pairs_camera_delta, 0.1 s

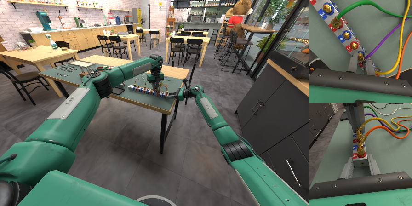R 100 -54 767, -86 7 51, 38 -59 71, 35. L 8 -106 782, 0 77 64, 90 -28 33, 15. Camera 470, 0 -77 -64

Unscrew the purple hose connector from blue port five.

R: position x=+0 y=+0 z=+0 rotation rx=-0.1 ry=+0.0 rz=+0.0 grip=-10 | L: position x=+0 y=+1 z=+0 rotation rx=-0.1 ry=+8.8 rz=+7.4 grip=+15
